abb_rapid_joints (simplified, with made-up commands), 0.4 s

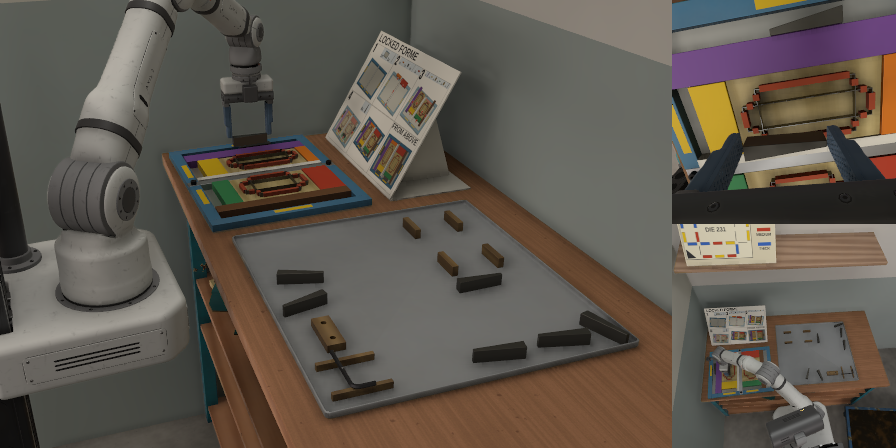R joints -51 41 80 0 60 -34, 454 484 97, -1 -1 -100, 100 -10 -1, 79. Torso joints 447. Base. Camera -35 -1199 692, 35 83 -43, 92 -39 -1
MoveAbsJ [-50.8,40.6,79.9,0.1,60.3,-33.7], v10, fine, tool0;
g_MoveTo 79.4;
Set_torso [446.9];
Set_base [0.0,0.0,0.0];

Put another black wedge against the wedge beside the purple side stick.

MoveAbsJ [-54.8,56.5,51.1,0.2,73.1,-32.4], v300, fine, tool0;
g_MoveTo 73.3;
